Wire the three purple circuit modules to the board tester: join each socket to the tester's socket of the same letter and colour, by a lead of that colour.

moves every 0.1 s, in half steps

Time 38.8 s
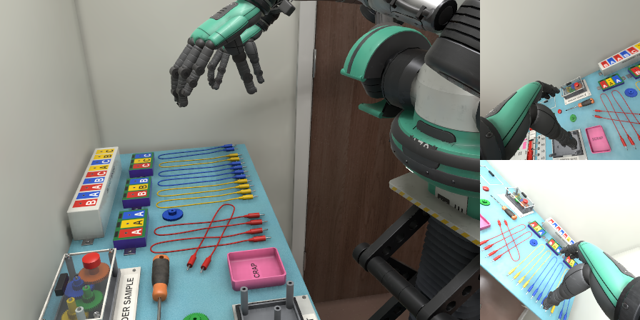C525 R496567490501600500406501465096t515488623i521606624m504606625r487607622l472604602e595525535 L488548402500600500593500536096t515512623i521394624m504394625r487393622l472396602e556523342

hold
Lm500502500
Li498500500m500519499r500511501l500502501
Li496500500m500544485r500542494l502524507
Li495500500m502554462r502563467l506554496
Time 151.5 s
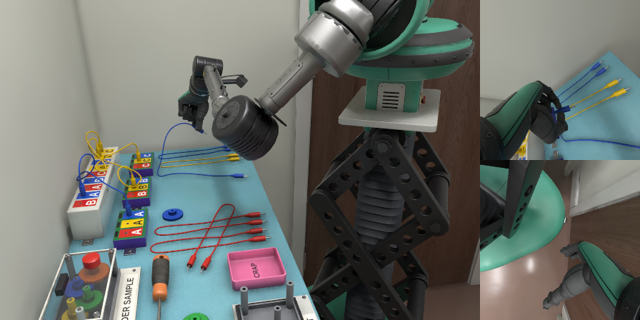C525 R614724531564573476436568535096t515488623i521606624m504606625r487607622l472604602e611589542 L461607520477597487531495405001t518466606i519445608m507456563r490458556l478458551e499571421

L408480520485490549500t500497498i501506497
L406486520485490551500t500496497m500499499
L405494518485490551500
L405502518485492551500
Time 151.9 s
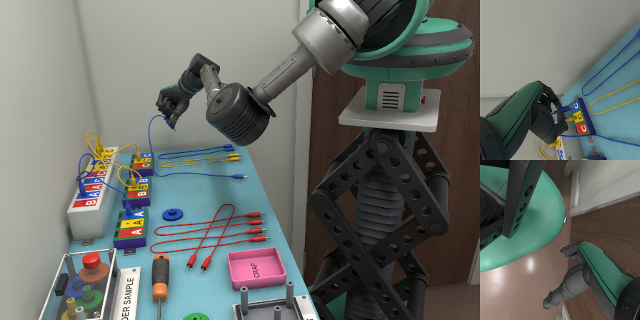C525 R614724531564573476436568535096t515488623i521606624m504606625r487607622l472604602e611589542 L440604523447580474540497408001t518466606i519445608m507455562r490457556l478458551e496567431

L405514516485492551500
L407524514487490549500
L419540509487492545500
L437550506487494539500
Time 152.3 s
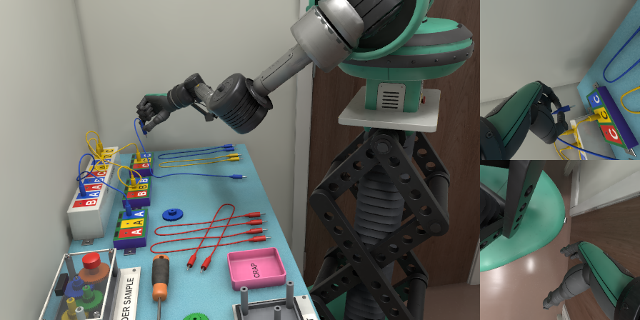C525 R614724531564573476436568535096t515488623i521606624m504606625r487607622l472604602e611589542 L421609525426555463546502411001t518466606i519445608m507455562r490457556l478458551e497566443

L464552502490496531500
L484550499495498522500
L496542498497498512500
L500528498t499498498
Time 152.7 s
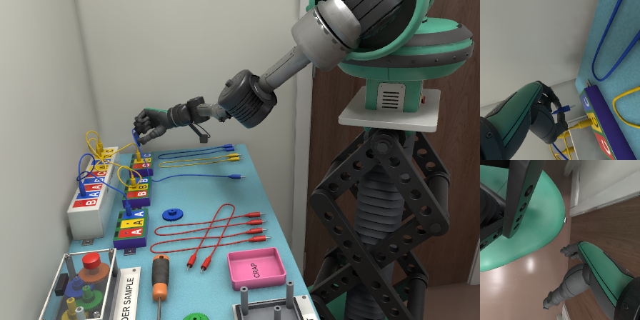C525 R614724531564573476436568535096t515488623i521606624m504606625r487607622l472604602e611589542 L417617525420543459548505412001t518466606i519445608m507455562r490457556l478458551e501566452

L500514498t499500499i501504498
Lt499501499i501503498m500501502l500500501
Lr500500501
Lm500501502r500500502
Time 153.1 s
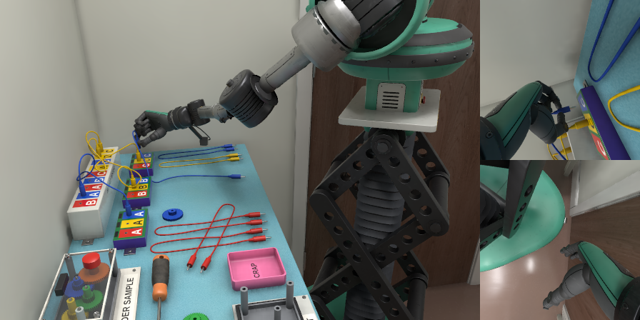C525 R614724531564573476436568535096t515488623i521606624m504606625r487607622l472604602e611589542 L417618525420543459548505412002t518468606i519445607m507456564r490457557l478458552e501566453

Lm500500502l501501501
hold
Lt500498499i500503499r500501501
hold
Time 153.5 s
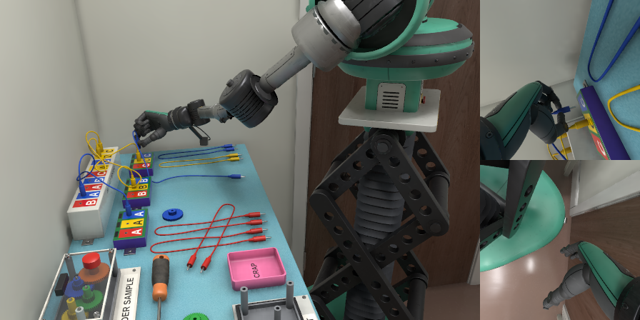C525 R614724531564573476436568535096t515488623i521606624m504606625r487607622l472604602e611589542 L417618525420543459548505412002t518467606i519445608m507455566r490458559l478459553e501566453

L500500500
L500506502
L500510504
L500510504
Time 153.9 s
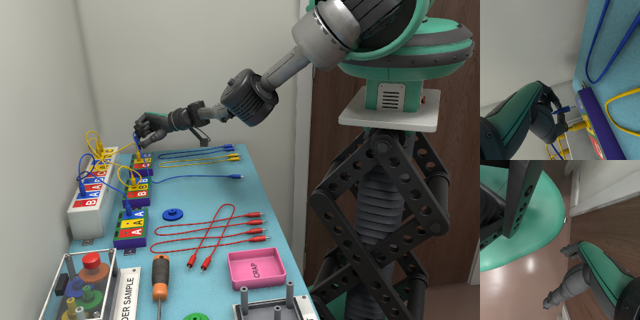C525 R614724531564573476436568535096t515488623i521606624m504606625r487607622l472604602e611589542 L417620526420543459548505412002t518467606i519445608m507455566r490458559l479459553e502566454

L500510502
L500510500
L500510500
L500506500
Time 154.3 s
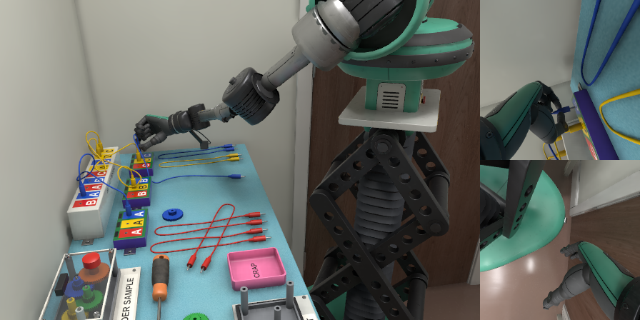C525 R614724531564573476436568535096t515488623i521606624m504606625r487607622l472604602e611589542 L417622526420543459548505412002t518467606i519445608m507455566r490458559l479459553e503566456

hold
hold
hold
hold
L500508498t500496498i501506497l500500501
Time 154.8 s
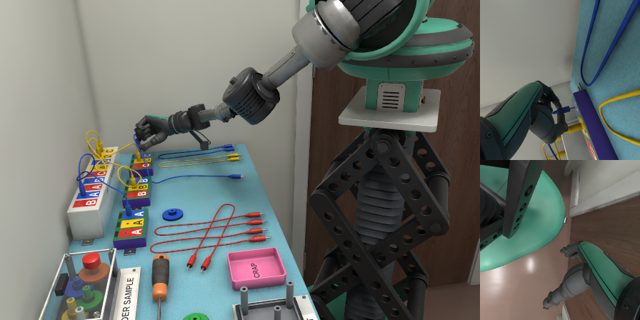C525 R614724531564573476436568535096t515488623i521606624m504606625r487607622l472604602e611589542 L417622526420543459548505412002t518467606i519445608m507455566r490458559l479459553e503566456

L500514496t501492496i502510494
L502518496t501490495i503512493m500500499r500499498l500499499
L502522496t502488493i503515491m500500498
L502522498t502486492i504517489r500499498l500499498
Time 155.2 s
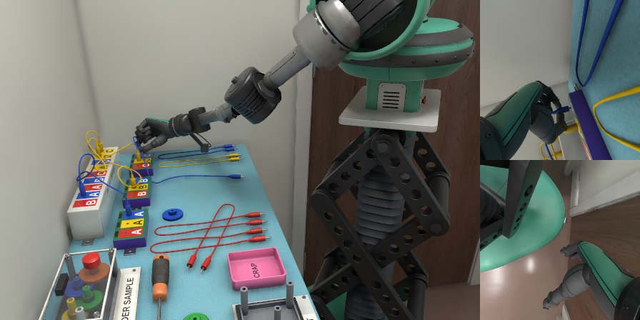C525 R614724530564573476436568536096t515488623i521606624m504606625r487607622l472604602e611589542 L417624525420543459548505412000t517466606i519445608m507455565r490458558l478459552e504566458

L502526496t503484491i504519487m500500498e503494516
L502528498t504482489i505520485r500499499e505492518
L502528498t505480487i506522482e507494518
Lt505479487i505522483e509500515
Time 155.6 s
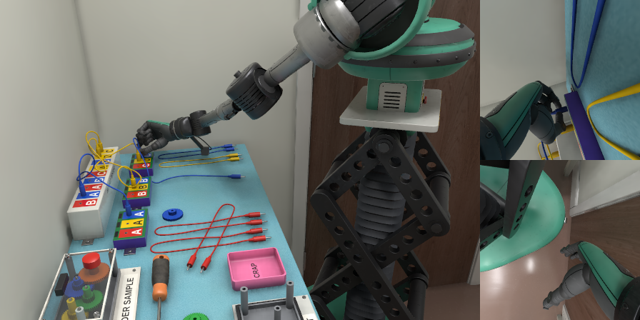C525 R614724530564573476436568536096t515488623i521606624m504606625r487607622l472604602e611589542 L417626525419542459548506412000t514465605i519445608m507455563r490457556l478458551e504564460

hold
hold
hold
L500514498
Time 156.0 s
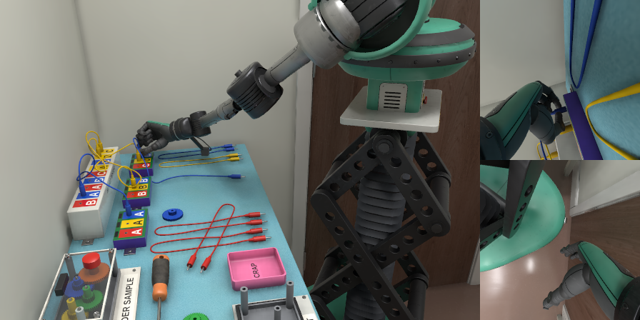C525 R614724530564573476436568536096t515488623i521606624m504606625r487607622l472604602e611589542 L417626525419542459548506412000t513464605i519444609m507455563r490457556l478458551e505564461

L500506500
L500500500498500500500
L500496502
L500496502
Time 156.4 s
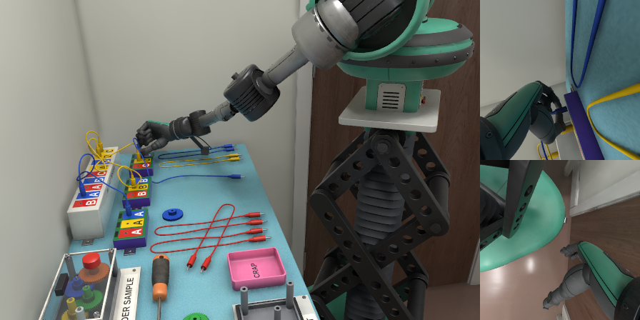C525 R614724531564573476436568536096t515488623i521606624m504606625r487607622l472604602e611589542 L417626525420543459548505412000t515465606i519445609m507455563r490457556l478458551e504565459

hold
hold
L500502500t504483489i504518486m500499499r500500499l500500499
L500506500t504482488i504519485
L500512500t505480486i505521483e501490510
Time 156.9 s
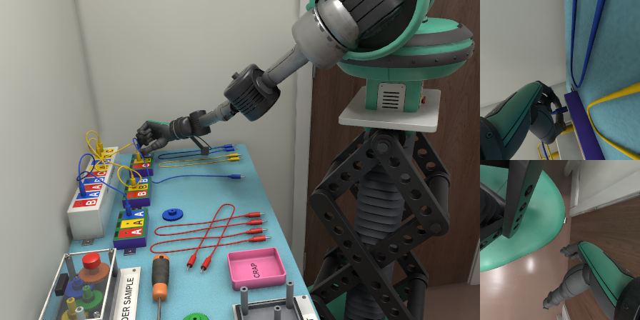C525 R614724531564573476436568536096t515488623i521606624m504606625r487607622l472604602e611589542 L417626525419542459548505412000t515465606i519445609m507455562r490457556l478458551e504564459

L502514498e499492510
L500514498i505522482
Lt505480486
Lm500500501
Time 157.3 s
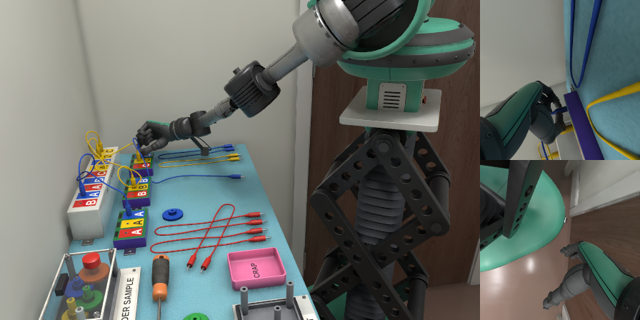C525 R614724530564573476436568536096t515488623i521606624m504606625r487607622l472604602e611589542 L417626525419542459548506412000t514464606i519445609m507454562r490457555l478458550e503563460

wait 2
L500510500
L500506500
L500502500
L500500500
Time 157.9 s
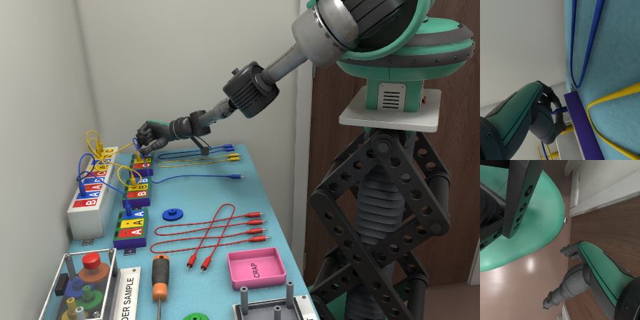C525 R614724530564573476436568535096t515488623i521606624m504606625r487607622l472604602e611589542 L417626525419542459548506412000t515465606i519445609m507454563r490457555l478458550e503563459

hold
L500500502
hold
Lt504482487i504520484
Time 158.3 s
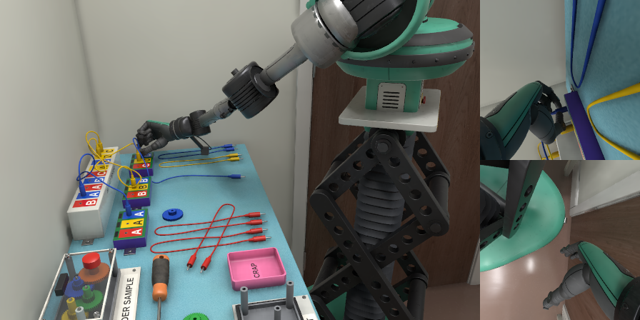C525 R614724531564573476436568536096t515488623i521606624m504606625r487607622l472604602e611589542 L417626525419542459548505412000t515465606i519445609m507454563r490457555l478458550e503563459

Lt503485490i503517488
Lt501495497i501506496
L502498502t500501500i499500500
L512492507t500502500i500499500
L523482510500502496500t500502500i500498500
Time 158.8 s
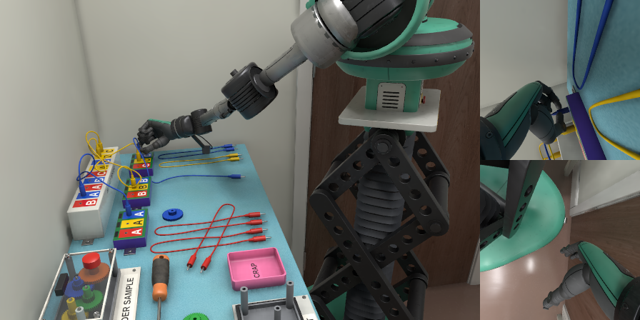C525 R614724531564573476436568535096t515488623i521606624m504606625r487607622l472604602e611589542 L418625526419543459547505412002t515466606i519444609m507454563r490457555l478458550e502563458

L536464508503504486500t500502500i500497500
L544446503506506474500t501505500i499493499m500501503r500502502l501501502
L551436491506510466500t502504500i499494499m500502507r500501504l501502505
L557434482507514458500t502501500m500502507r500503504l500501504
